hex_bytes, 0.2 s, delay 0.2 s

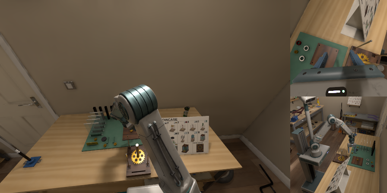R -75 611 497, 43 87 24, 50 -1 -87, 72. Base. Camera 811, 0 55 83, 100 0 0

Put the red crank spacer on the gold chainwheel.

8A75D99B690F7FE624996800800800
